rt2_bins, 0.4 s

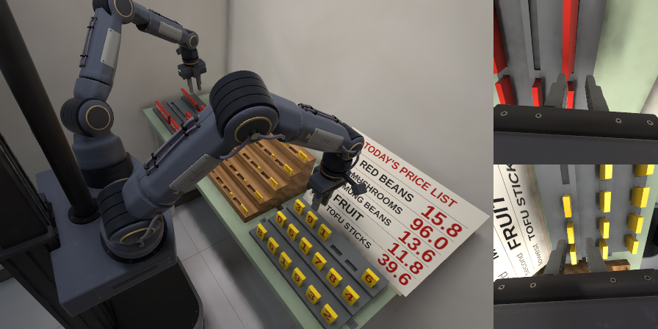R 527 -340 131, 0 0 -100, -100 -1 0, 27. L 527 450 115, 12 2 -99, 99 1 12, 28. Base. Camera 26 -630 737, 45 59 -67, 83 -55 8

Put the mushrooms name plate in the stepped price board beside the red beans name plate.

0 103 61 98 128 128 128 192 120 159 111 132 111 128 190 128 128 128
